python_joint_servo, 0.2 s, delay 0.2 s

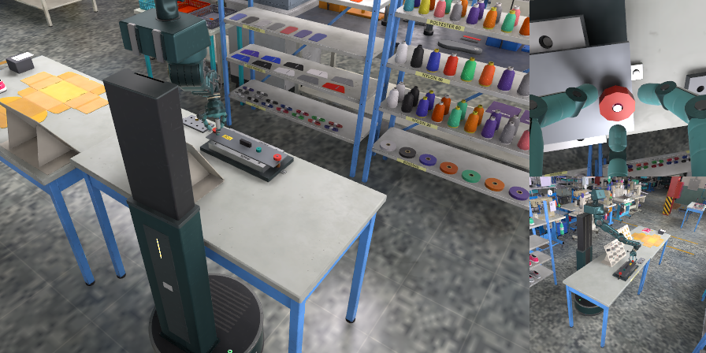R joints -33 50 27 -9 -107 -17, 501 256 80, 9 10 -99, 65 75 13, 44, tips 0 -30 153, 26 15 153, -27 15 152. Torso joints 823. Base. Camera -881 -896 1204, 66 42 -62, 53 -85 -1
arm.servo_j([-0.570, 0.871, 0.463, -0.161, -1.876, -0.289])
arm.gripper.move(0.044)
arm.move_thumb(0.000, -0.030, 0.153)
arm.move_index(0.026, 0.015, 0.153)
arm.move_middle(-0.027, 0.015, 0.152)
torso.move(0.823)
base.move(0.000, 0.000, 0.000)

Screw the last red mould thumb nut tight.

arm.servo_j([-0.625, 0.704, 0.805, -0.531, -1.724, -1.205])
arm.move_thumb(0.000, -0.030, 0.152)
arm.move_index(0.027, 0.016, 0.152)
arm.move_middle(-0.027, 0.016, 0.152)
